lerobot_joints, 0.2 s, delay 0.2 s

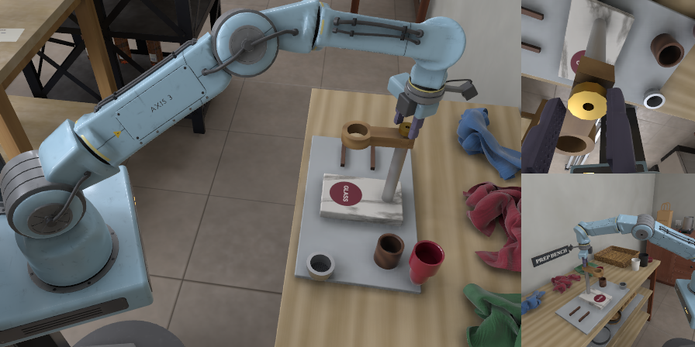R joints -10 58 -31 49 -2 94 133, 739 -18 259, 0 -1 -100, 9 -100 0, 38. Torso joints 585. Base. Camera 243 -598 890, 21 65 -73, 95 -31 -1
{"j1.pos": -9.9, "j2.pos": 58.3, "j3.pos": -31.2, "j4.pos": 48.8, "j5.pos": -1.8, "j6.pos": 93.9, "j7.pos": 132.9, "grip.pos": 53, "t1.pos": 585.1, "forward.pos": 0.0, "left.pos": 0.0, "turn_left.pos": 0.0}

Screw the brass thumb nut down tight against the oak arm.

{"j1.pos": -5.9, "j2.pos": 60.0, "j3.pos": -22.0, "j4.pos": 42.2, "j5.pos": -10.4, "j6.pos": 96.4, "j7.pos": 95.4, "grip.pos": 53, "t1.pos": 585.1, "forward.pos": -0.1, "left.pos": 0.1, "turn_left.pos": 0.0}
